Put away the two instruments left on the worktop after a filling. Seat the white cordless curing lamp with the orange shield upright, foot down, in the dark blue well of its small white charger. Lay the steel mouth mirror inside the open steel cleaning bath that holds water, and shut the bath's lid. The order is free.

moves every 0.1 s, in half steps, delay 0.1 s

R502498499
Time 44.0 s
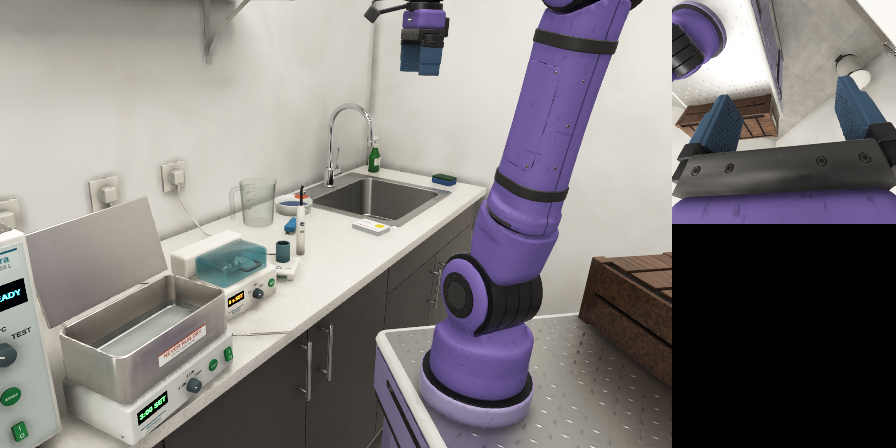C520 R541514513500600501477500597094e575475415

R497504499
R490516498500500500494
R473534495
R458550492500500500495
R444566490
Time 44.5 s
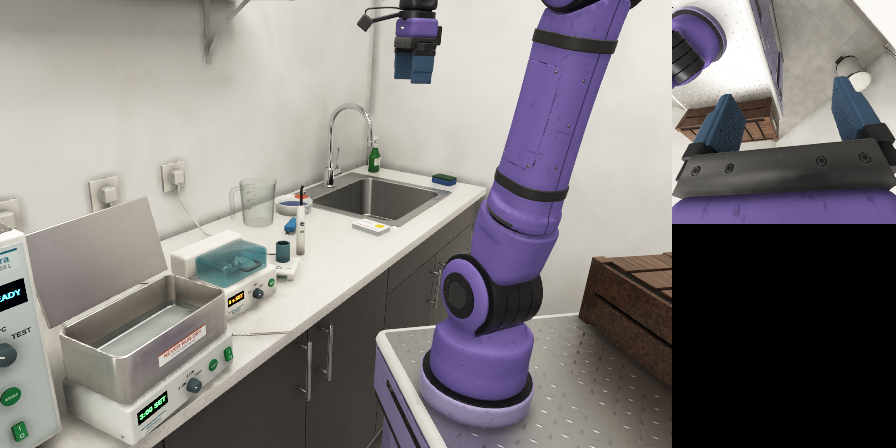C520 R537519513500600500477500597083e575475416

R438576488500502500495
R434582488
R436582487501502502494
R434582484
R436582483500500500495
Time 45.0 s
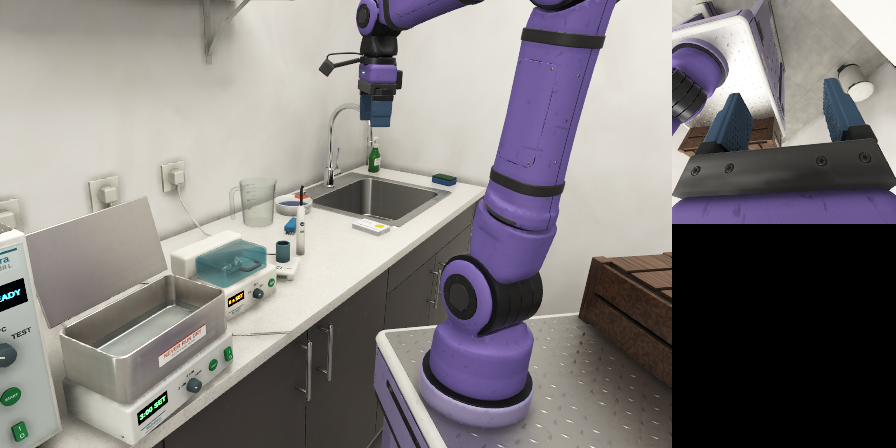C520 R519541510500600501478499598072e573475421

R437584482
R437586480500502500495
R440584478
R440584478499502503494
R441584476
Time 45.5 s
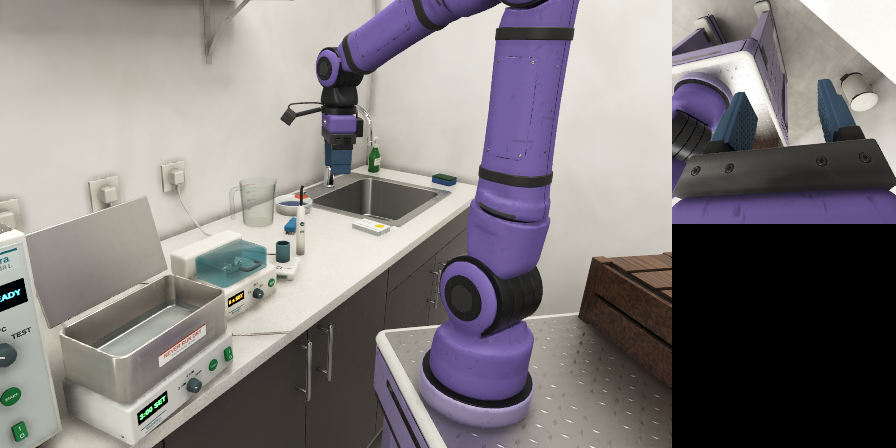C520 R503563505501600500479500598062e565474432

R442586473500500500495
R446586471
R445588469501500502495
R446586469501502502500
R449586465500502500495e442518558
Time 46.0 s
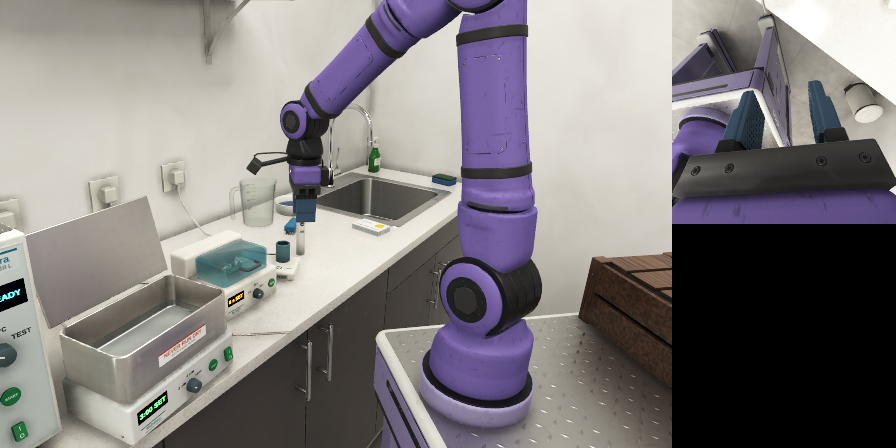C520 R485589498500600500480500598046e552475446

R453588463
R454590462499500503497
R460592464
R470596470500502500500
R478600478
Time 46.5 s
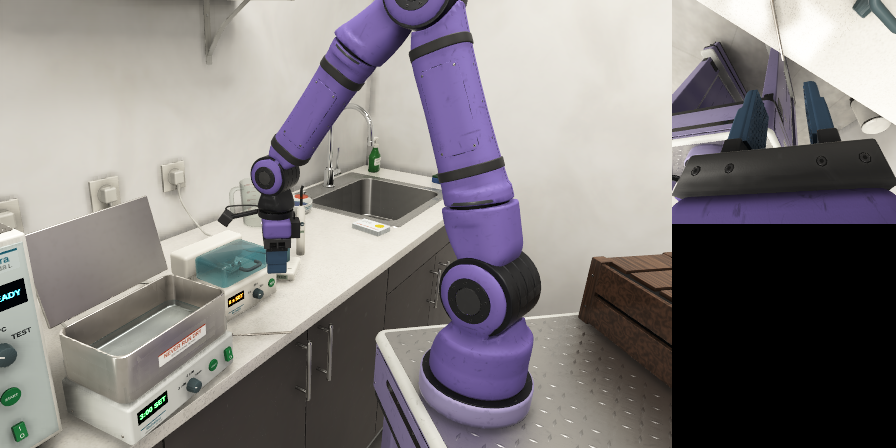C520 R472614488500600500481500598038e533482461

R483602484
R490602489
R497590495501500502497
R501570497501500502497
R504544498
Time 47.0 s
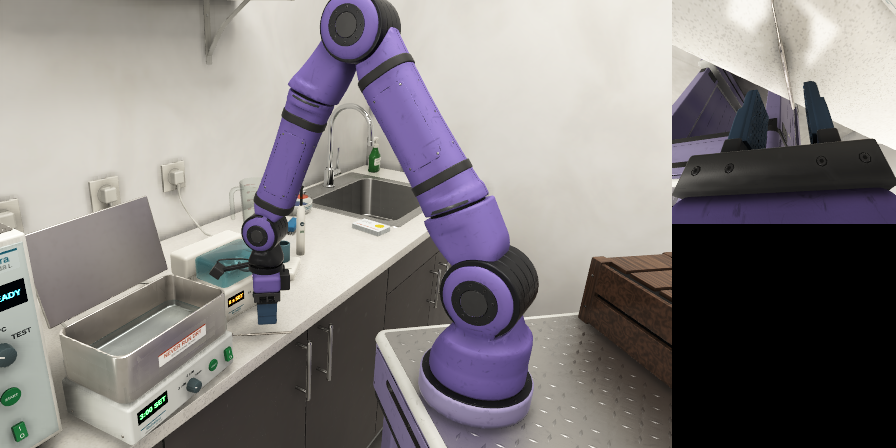C520 R468641485500600500481500598038e510495471

R504524498
R502506499500500500497
R502498499500500500497
hold
hold
hold
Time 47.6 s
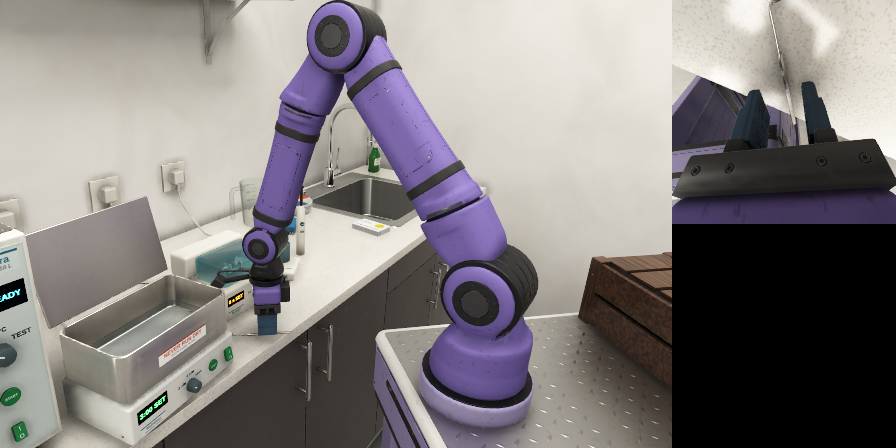C520 R468646485500600500482500598035e505499473

hold
hold
R504496498
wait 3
R502500499
R499504498
R496506500500502500500
R496506500500504500500
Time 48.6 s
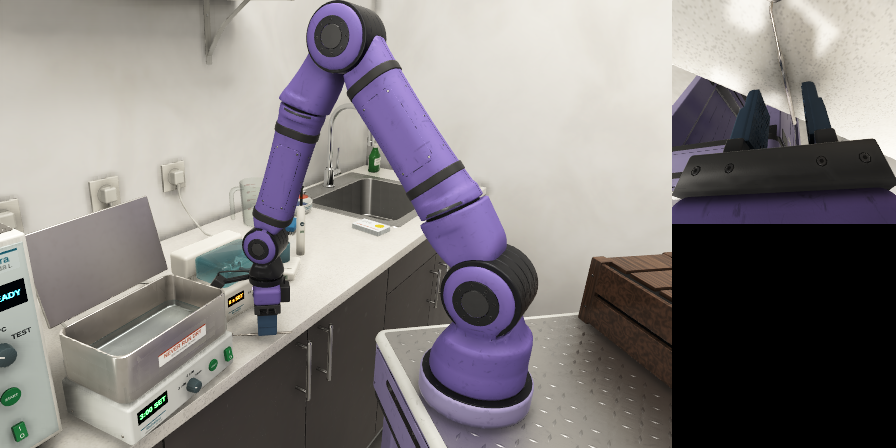C520 R468646485500600500482500598035e504499473

R496506500
R496506500500502500500
R496508500500502500489
R497508499
R499508498
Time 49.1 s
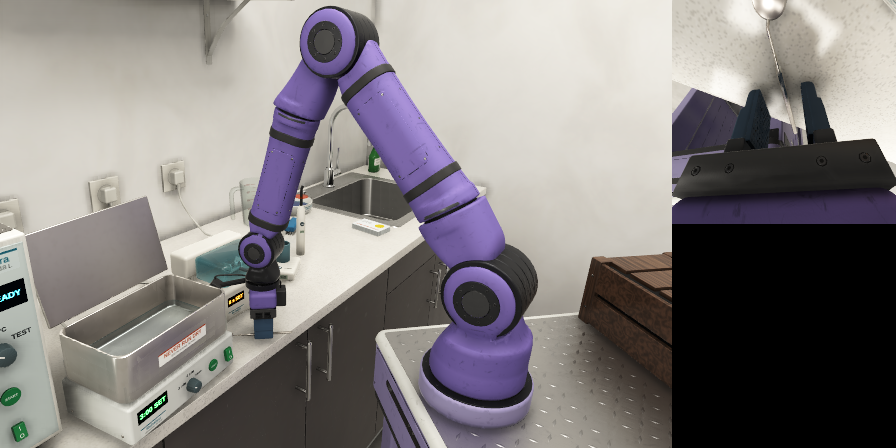C520 R466649485500600500484500599024e501502473

R502508499
R502508499
R502498499
hold
hold
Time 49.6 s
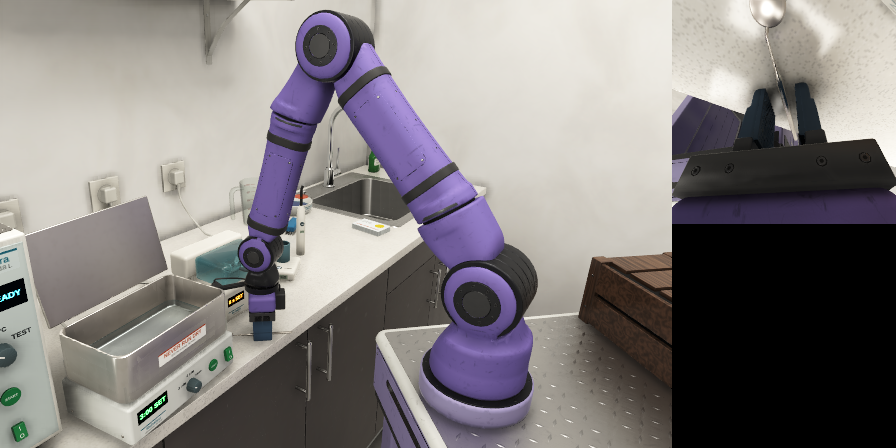C520 R466651485500600500484500599024e500503473

hold
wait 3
R504496498500502500476
hold
hold
hold
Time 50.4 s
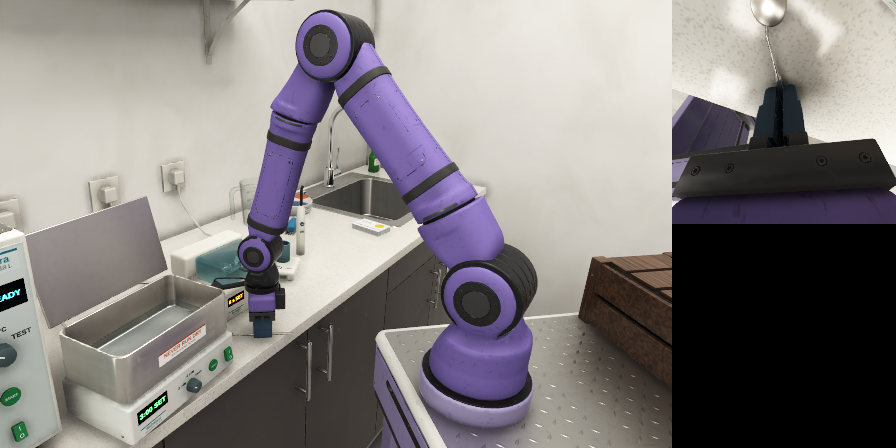C520 R466650485500600500485500599004e500503473

hold
hold
R502486499
R502470499
R502444499500496500500
R502422499500492500500
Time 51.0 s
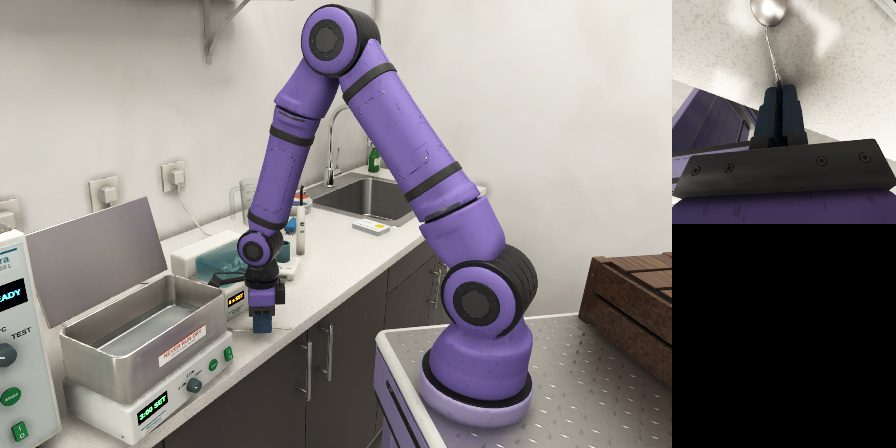C520 R466646485500600500485500599004e502501473

R502406499500486500500
R502398499500478500500
R500392496500472500500
R495392489500470500500
R483400475500466500500
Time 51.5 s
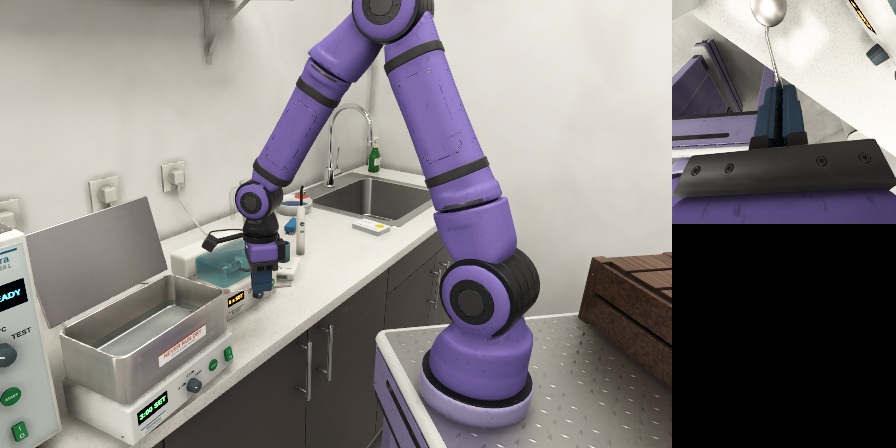C520 R466620485500600500466500594004e522487466

R472412462500464500500
R460434446500464500500
R447448433498462501500
R439470423498464501500
R437486418501468502500
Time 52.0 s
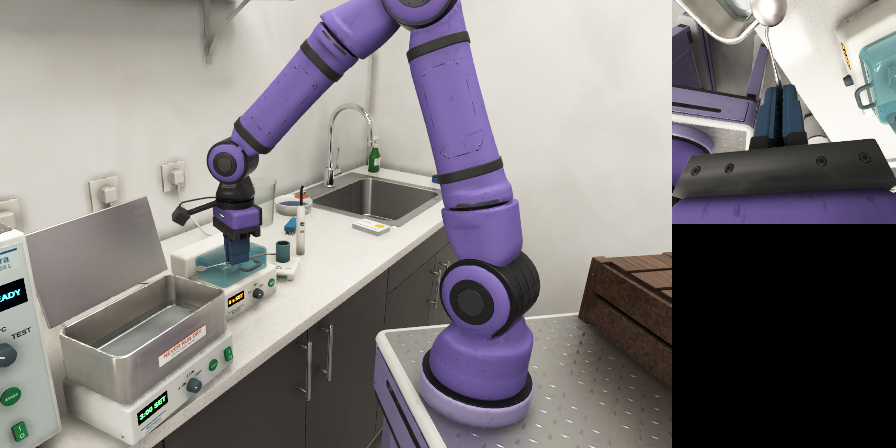C520 R455601472500600500437500578004e531481456

R432494413501470502500
R433498415500470500500
R436500416498470501500
R435500414498472501500
R441506422500474500500
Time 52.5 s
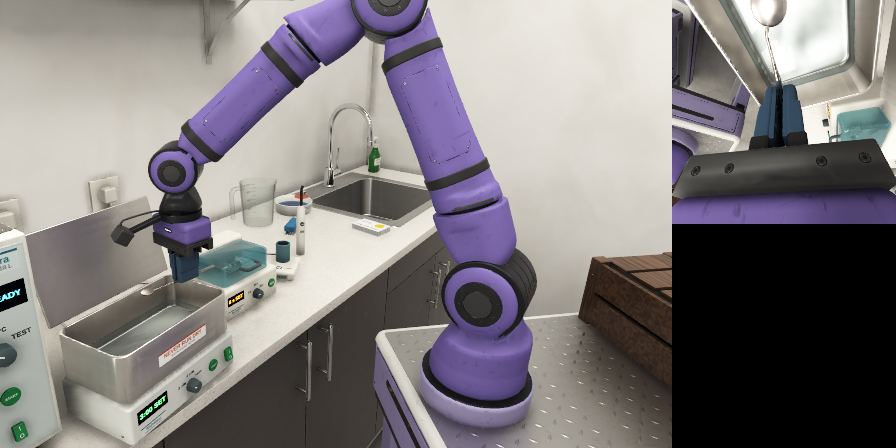C520 R436600449500600500418500557004e519486455

R448512432501478502500
R467518456499486503500e460522504
R485518478498492501500
hold
R501500497
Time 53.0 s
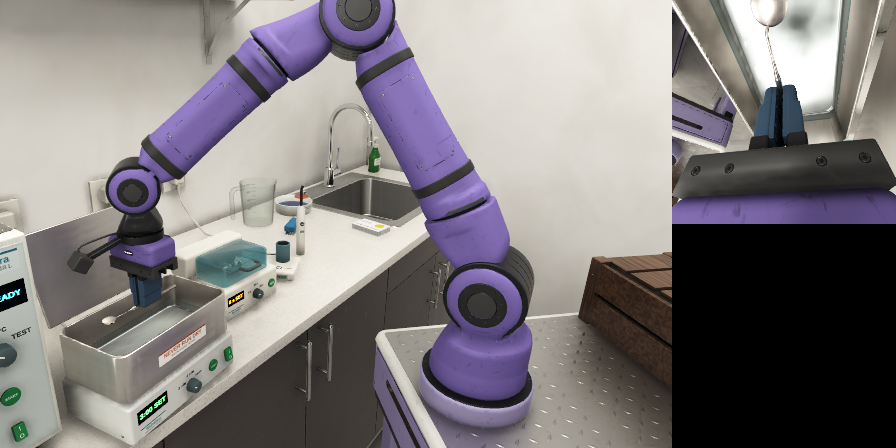C520 R426604437500600500410500544004e507492454

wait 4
R503498501
hold
R503498501
hold
hold
R501508502
R501522502
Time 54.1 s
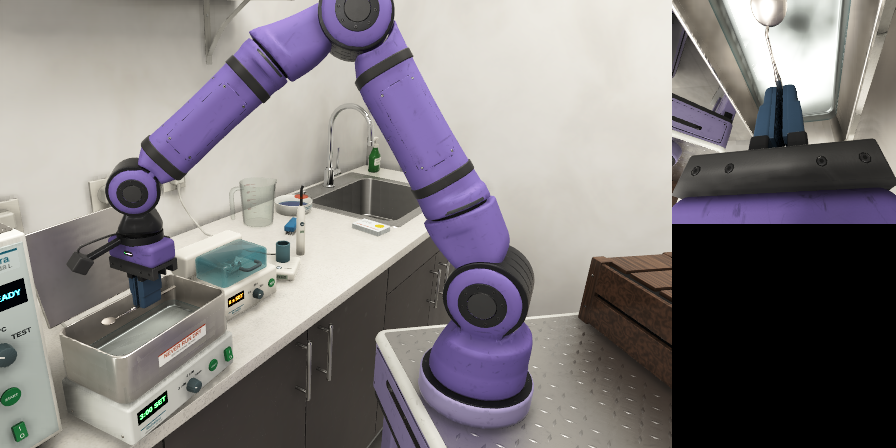C520 R425605437500600500410500544004e507492454

R497544504
R496558506503500501500
R498568505
R499566503
R501558502
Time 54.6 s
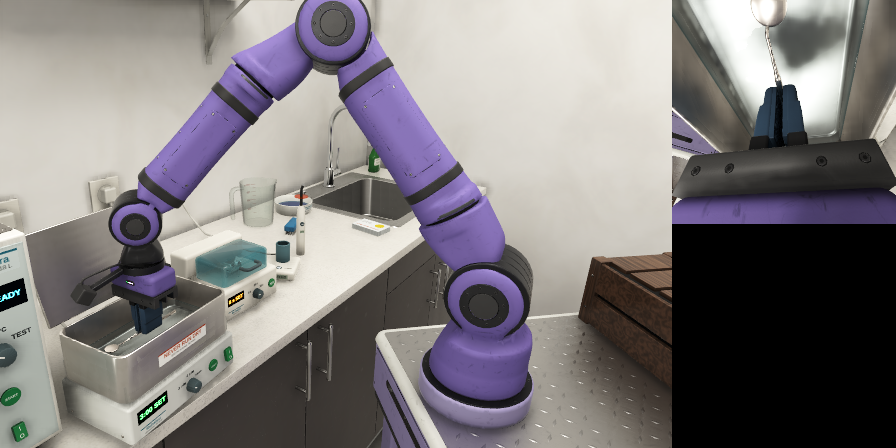C520 R424620438500600501410500544004e499497455

R503546501
R504530498
R502518499
R503506501
R502500499500500500520
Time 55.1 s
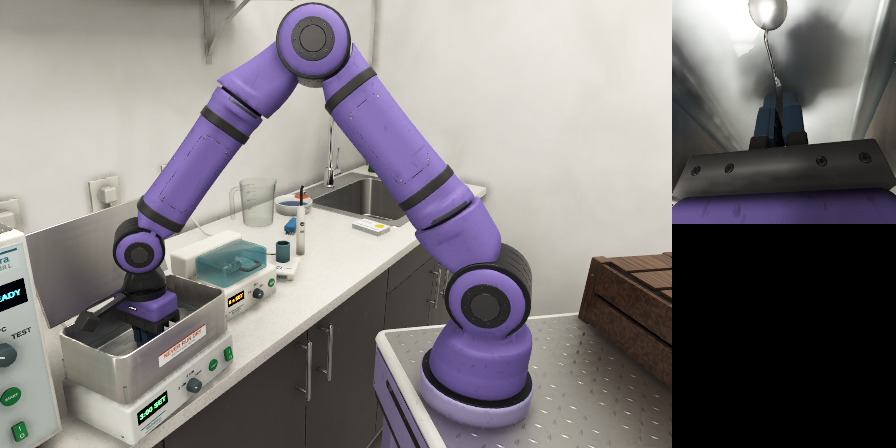C520 R424629438500600501410499544004e492502456

hold
hold
hold
hold
hold
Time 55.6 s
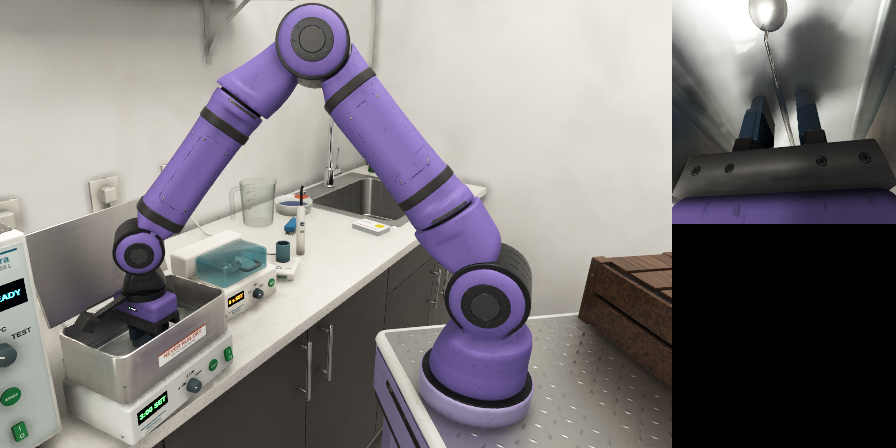C520 R424630438500600501410499544024e492503456

R503486501
R503470501
R502446499
R502426499
R498408501498500496500
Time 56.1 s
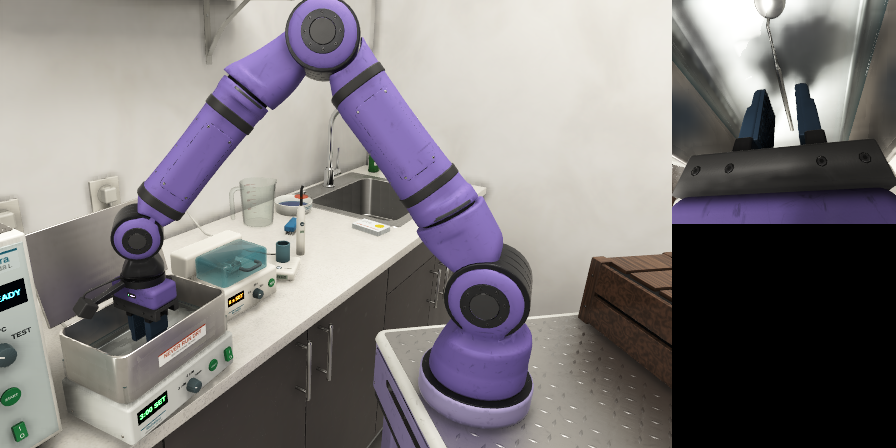C520 R424621438500600501410499544024e496500456

R492398506497502495500
R485396510496500491500
R481394512495500489500
R479400512494500487500
R478398513494500487500e506500513
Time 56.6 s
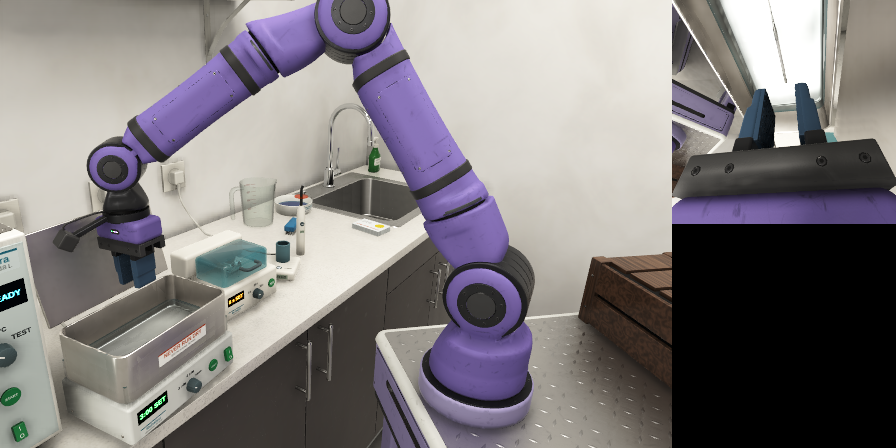C520 R420594441507600497410507544024e506493456

R474400515494500487500
R470404520493500486500
R456414524492500484500
R439430530492502484500
R425456537493502486500
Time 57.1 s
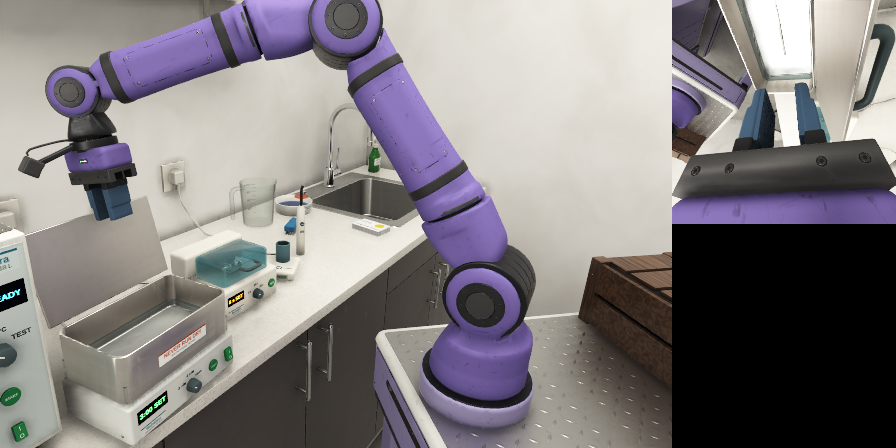C520 R411569447520598490412522543024e503495459

R418482541493500486500
R422506536494500487500
R435522530497500490500
R463528516499500494500
R488528504
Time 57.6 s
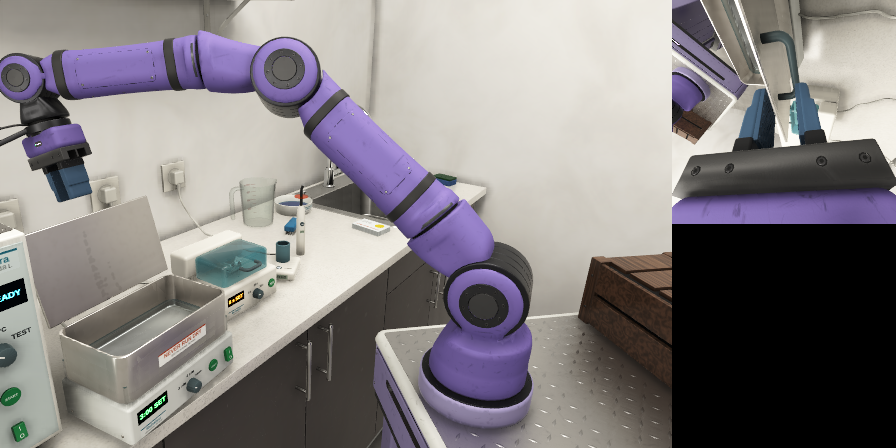C520 R391567456530594485416534542024e481515462

R502514499
hold
hold
hold
hold
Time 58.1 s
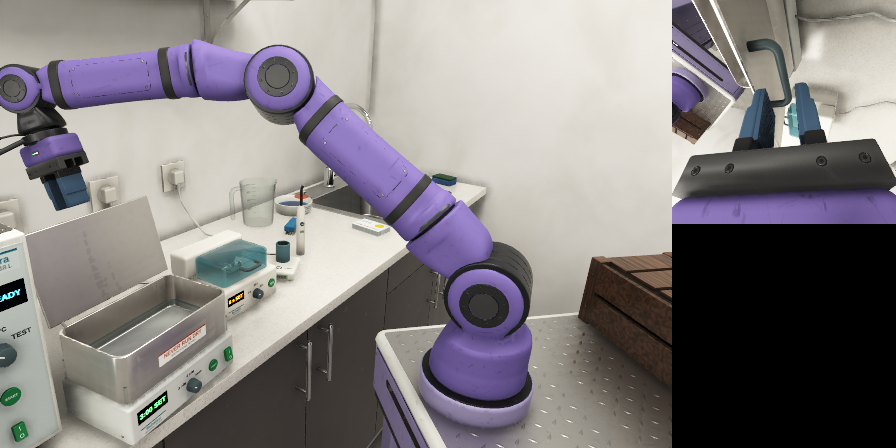C520 R390570457531594485416534542024e479518463

hold
hold
R503498496
hold
hold
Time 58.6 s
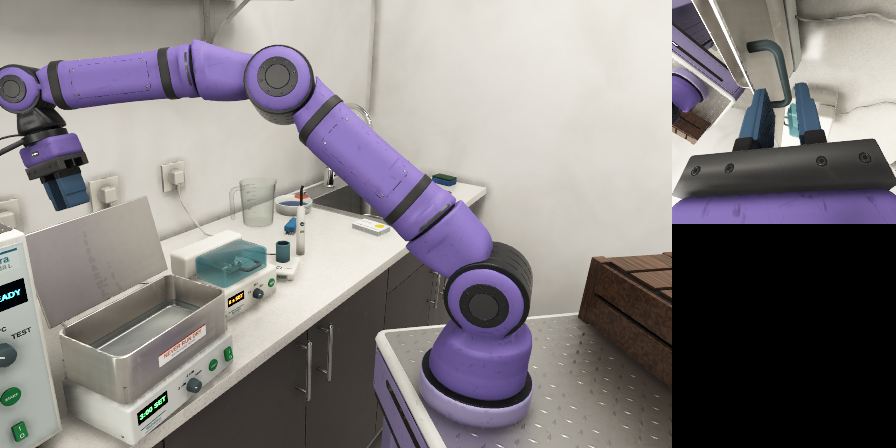C520 R390571456531594485416534542024e479518463

hold
R508510498
R513524498500498500500
R519540497
R523552493
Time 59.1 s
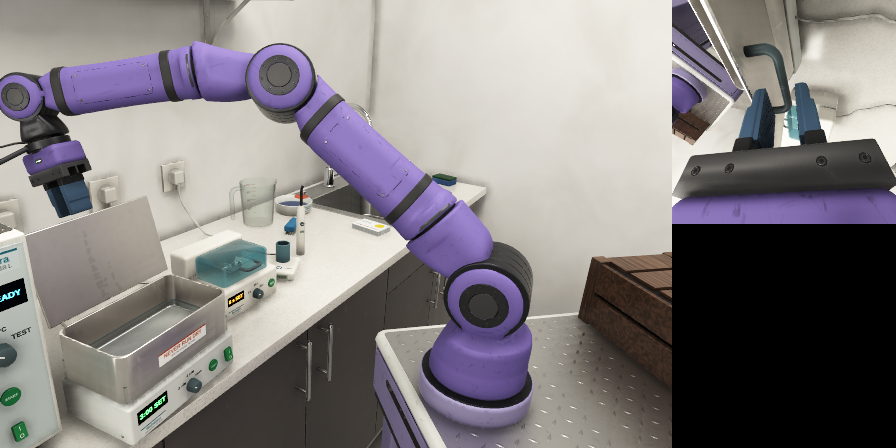C520 R392575456531594485416535541024e479518463

R521544492
R514532493
R507514496
hold
hold
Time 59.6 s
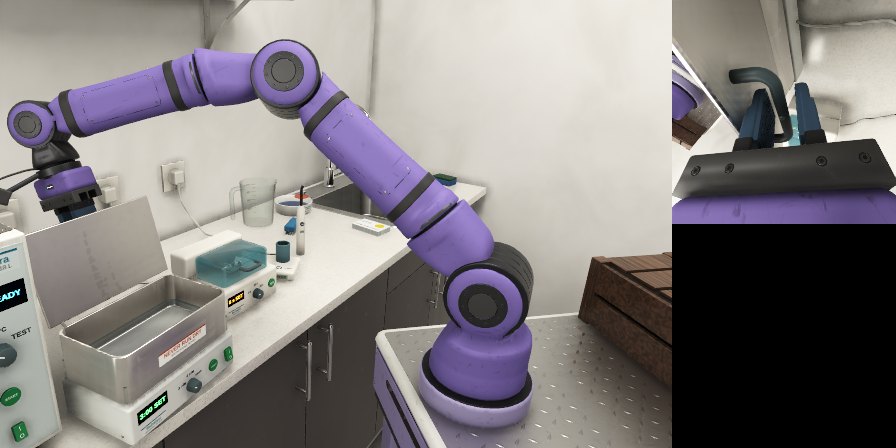C520 R395584455531594485416535541024e481516464

R504498498498500501485
hold
hold
hold
R502498499501498502497
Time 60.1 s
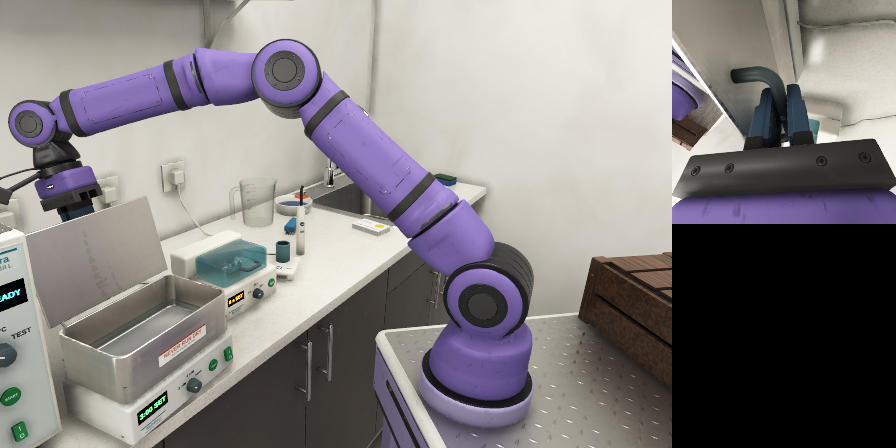C520 R395584455531594484416535541010e481516465

R502498499501498502506
R502498499500498500500
hold
hold
hold
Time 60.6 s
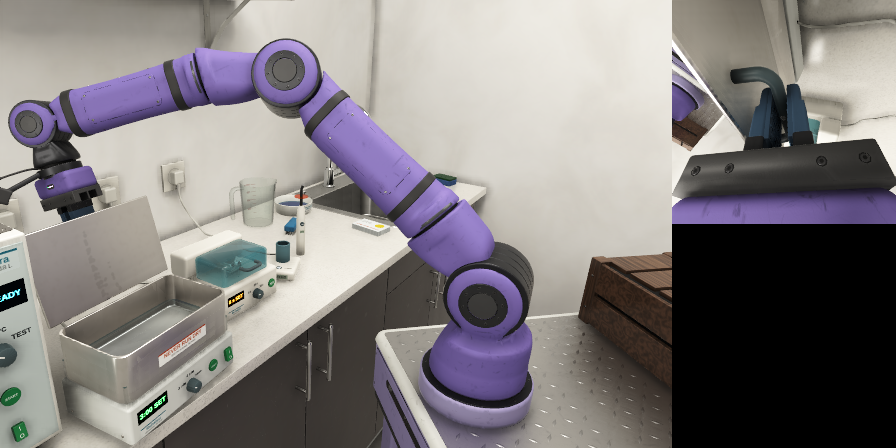C520 R395584455531594485416534542010e482516465

hold
R511492495502496504500
R523486488504496509500
R547480479508496516500e558442496
R567480469510496520500
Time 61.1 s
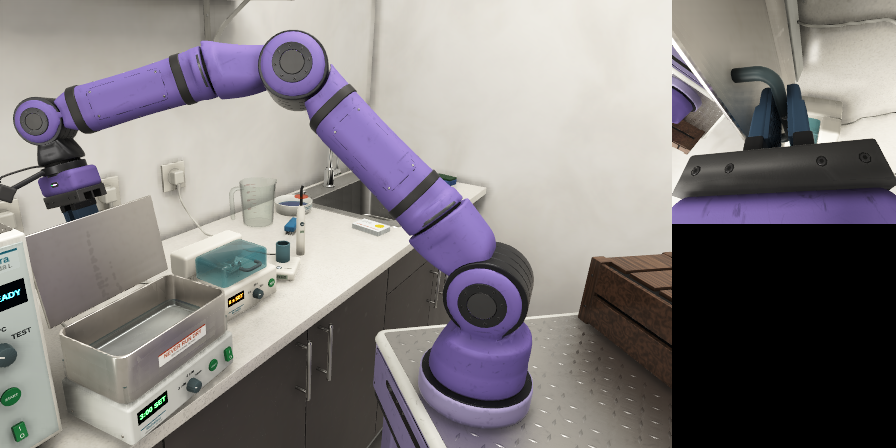C520 R398582453527596487414530542010e484512464

R582488464512498523500
R588500461512498525500
R586516462512496525500
R584530463514498524500
R577544466515498526500
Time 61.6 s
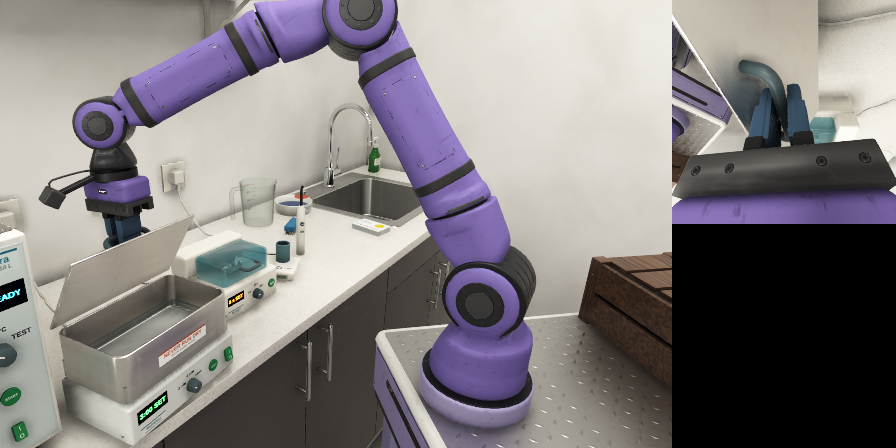C520 R419583443504600497410505544010e508492457

R568554471512498525500
R554556478511498521500
R544554485512498519500
R529542490507496514500
R520530495505498511500
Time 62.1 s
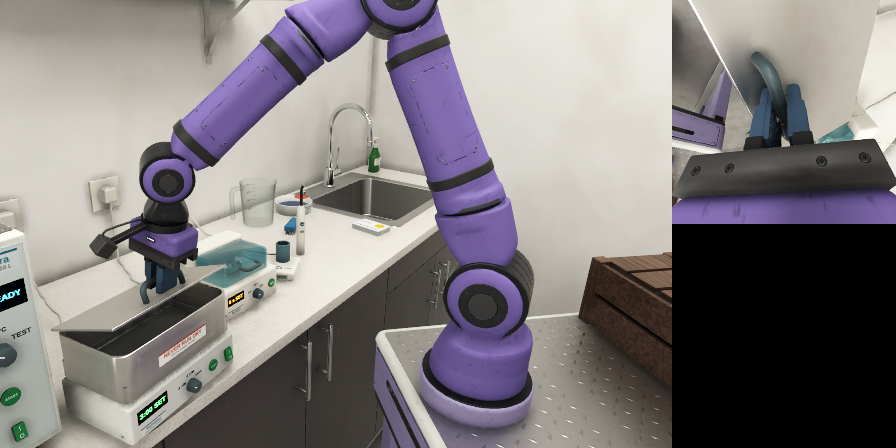C520 R433598436483598508412481543010e521484447

R513518498504498507500
R511512499504498504500
R509508500
R507504501503498501500
R507502501
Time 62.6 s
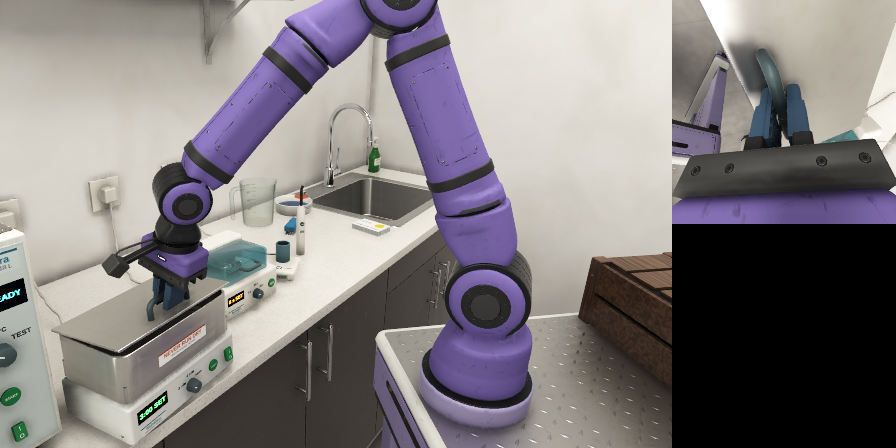C520 R435603435478597511413476542010e520484445

R505500502
R505500502500498500500
R504500500501498502500
R504500500
R504500500
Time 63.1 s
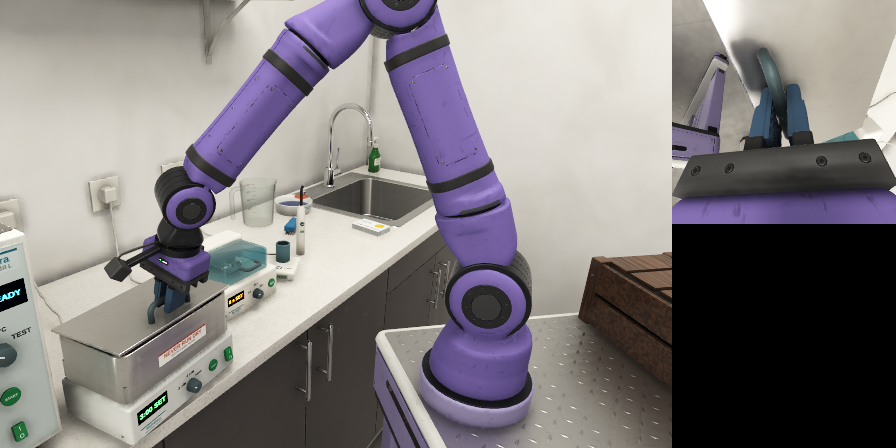C520 R435604435477597511413474542010e520484444

R505500502
R505500502503498501500
R505500502
R504500500
R504500500
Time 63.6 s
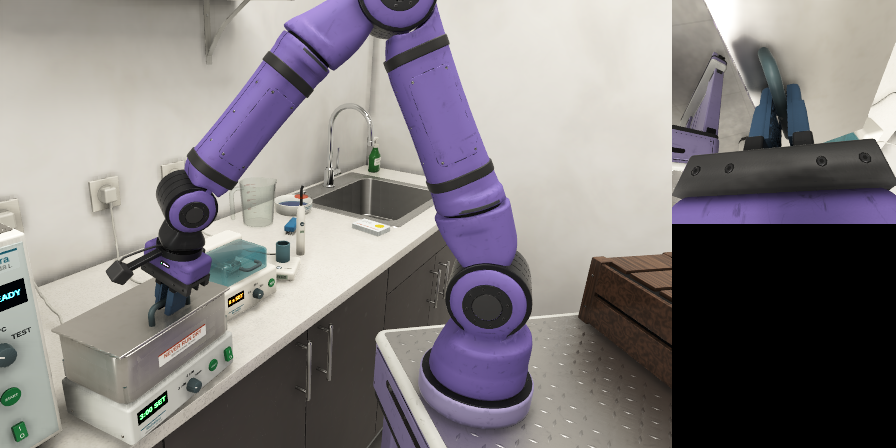C520 R435605435476596512413473542010e520484444

R504500500
R504502500503498501500
hold
hold
R504502500500498500518
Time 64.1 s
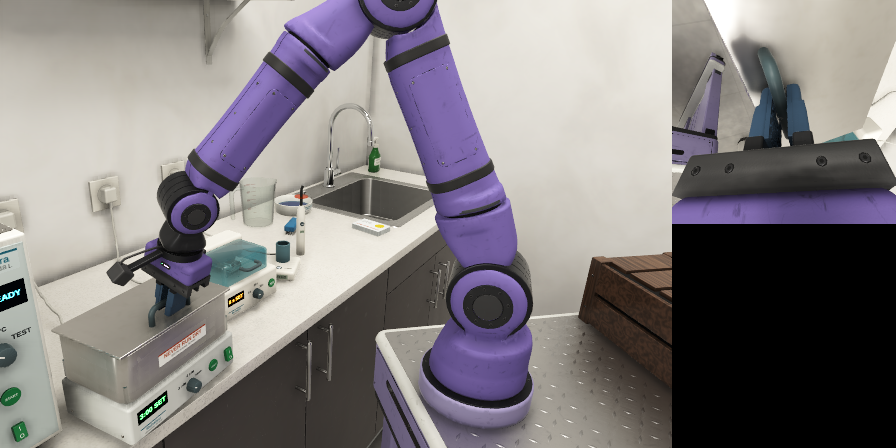C520 R435606435475596512413472542010e520484443

hold
R504502500
hold
hold
hold
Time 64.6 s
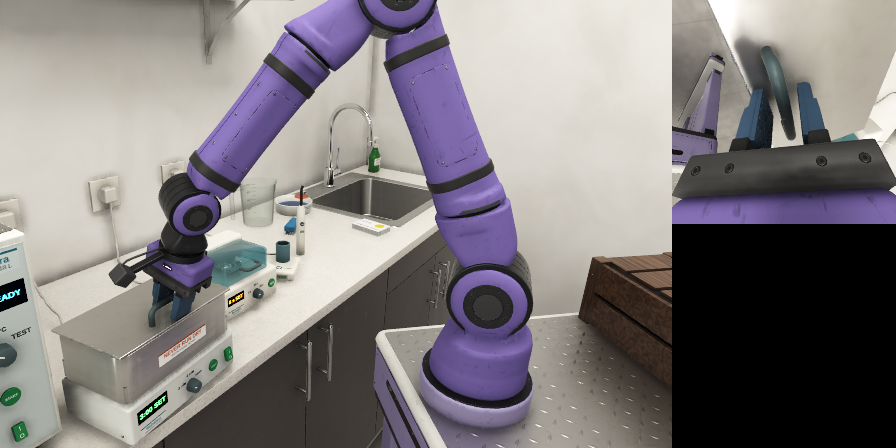C520 R436606435475596512413472541028e520484443

R504486498
R508472498500502500500
R517452507501504502500
R522444522500510504503
R526462556497520508500
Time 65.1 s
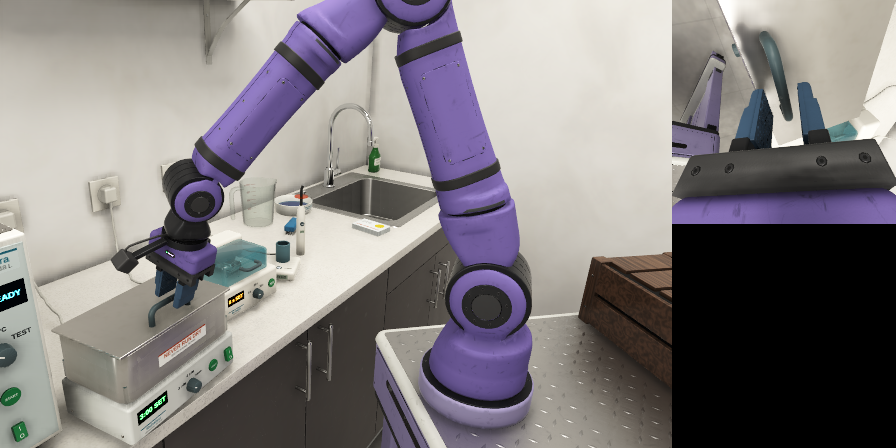C520 R437601435475596513414472542028e525482442

R524490589495528513500
R522502603495532516500
R523504605495532518505
R525504604497532517500
R525506604496534515503
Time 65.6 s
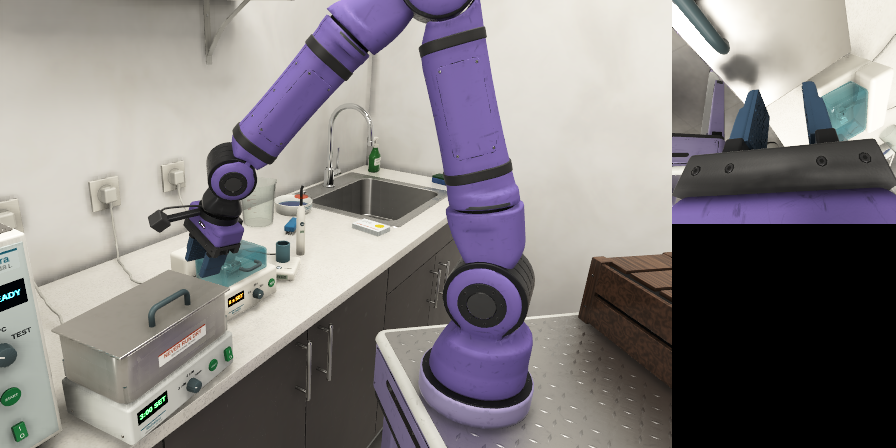C520 R444597461466592517434463565036e535478444

R527506603495532516500
R527504605495532518500
R530504606496532520500
R531504603495532521505
R533504602494530519500
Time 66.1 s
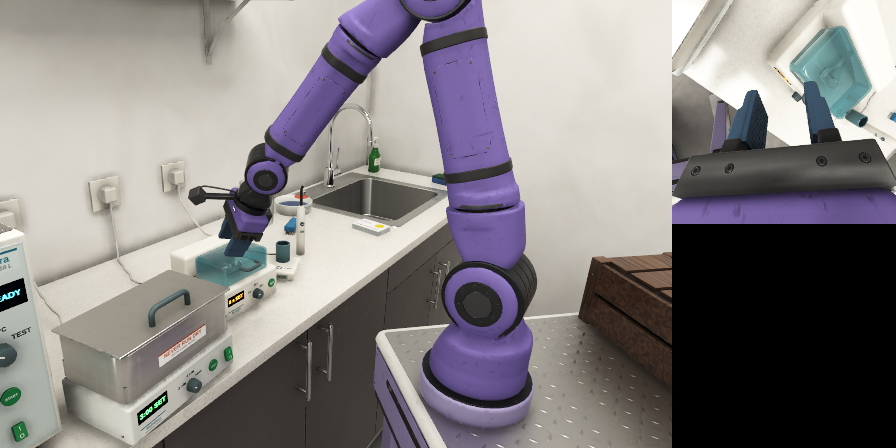C520 R451600489457587525463458583044e536479449

R535504606494532519500
R536504605495530521500
R535504601495528522505
R537504602493530521500
R538504599493530521500
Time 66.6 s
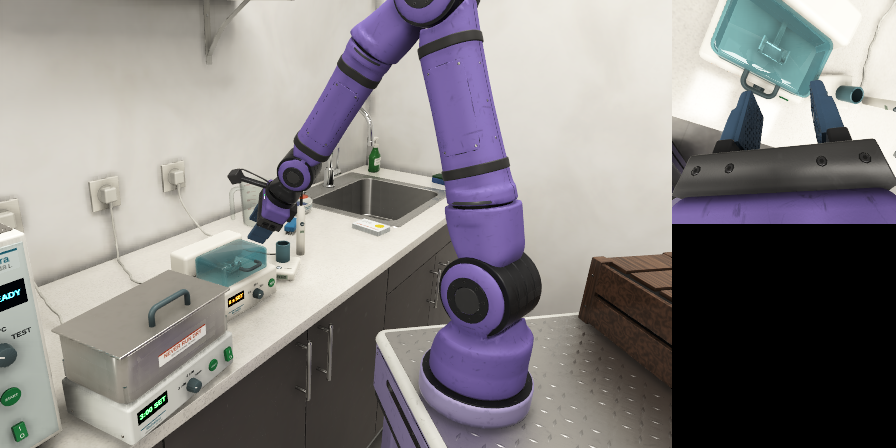C520 R460602517449580533496460591049e538480460

R543504599494528523500e513514554
R543504599494528523505
R544504601494528523500
R544504599495526525500
R548504597493526526500
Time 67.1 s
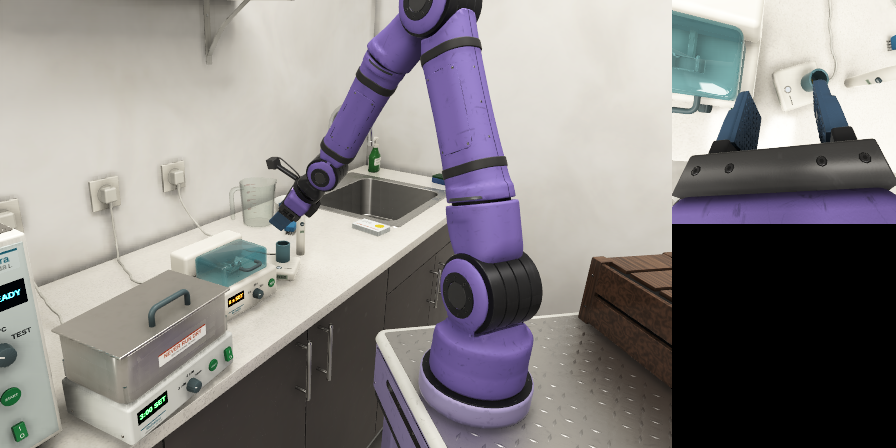C520 R471603545443571542528468591054e542485476

R547502595493526526505
R548504597493526526500
R544508594495526525500
R536514591495526525500
R526518583495524525504
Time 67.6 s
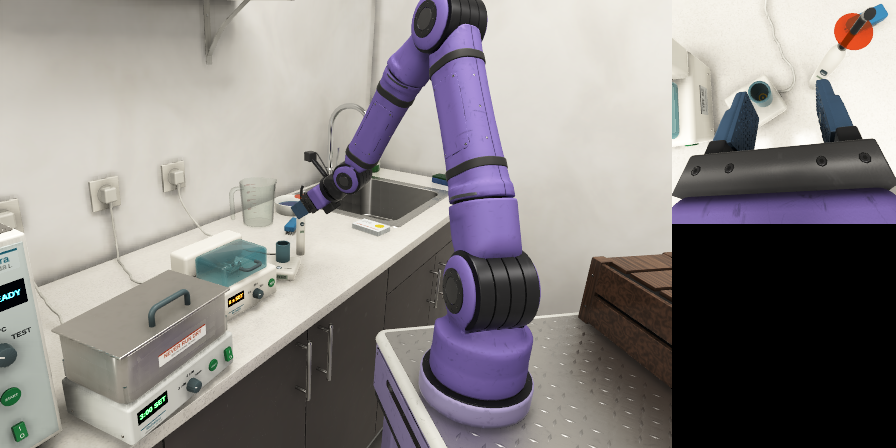C520 R483606571439559552555484582059e549492493

R517526574494524523500
R504528558495522521500
R495524538496516515500e493532539
R493518521498510510500
hold
